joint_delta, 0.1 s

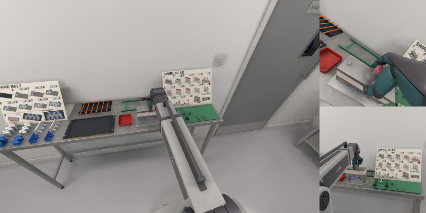R joints -5 94 76 2 -57 9, 715 82 146, 0 14 -99, 100 -5 0, 49, tips 16 13 123, 24 78 123, 7 78 123, -8 29 67, -17 30 58. Torso joints 680. Base. Head -12 43. Camera 36 154 786, 72 -15 -68, -21 -98 0

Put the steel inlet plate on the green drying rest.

R500508500501495499485t504542484i497474495m499475492r500500497l500500501 B500500500
